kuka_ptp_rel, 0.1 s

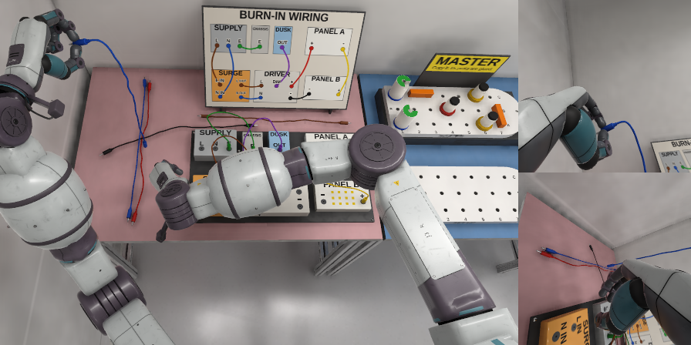R joints 98 3 -103 92 39 -82 57, 679 214 159, 26 -42 -87, 85 52 0, 33, tips 21 31 153, 34 85 155, 9 85 155. L joints 64 25 7 91 52 -71 6, 855 352 557, 55 -52 -66, -78 -4 -63, 0, tips 24 -45 133, 27 -70 135, 9 -56 78. Torso joints 552. Base. Camera 216 198 1201, 38 -18 -91, -28 -96 7

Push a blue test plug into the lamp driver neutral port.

R: GRIP(33.2)
L: PTP_REL {A1 0.54, A2 0.08, A3 -0.15, A4 -0.18, A5 -0.04, A6 -0.25, A7 0.21}
L: GRIP(0.3)
